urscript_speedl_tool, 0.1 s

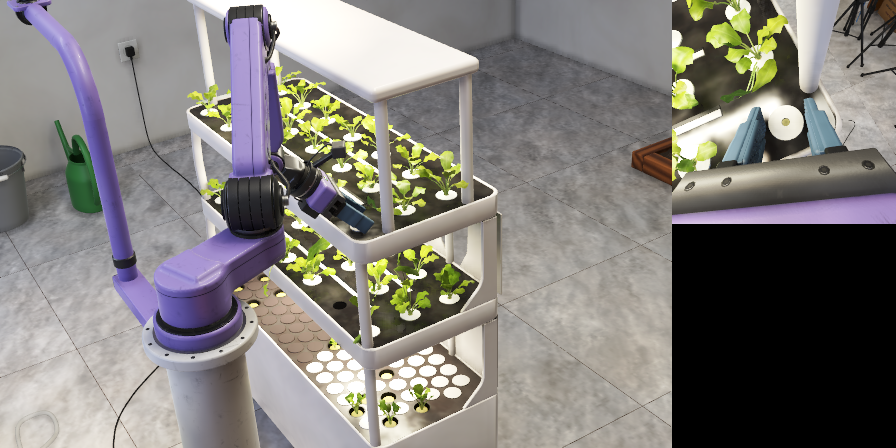R -27 879 1590, 68 71 18, 26 0 -97, 46. Camera 898, -4 49 87, 100 8 0

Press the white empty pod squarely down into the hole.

speedl(in_tool([0.000, 0.000, 0.000, 0.00, 0.00, 0.00]), a=5)
rq_move(131)
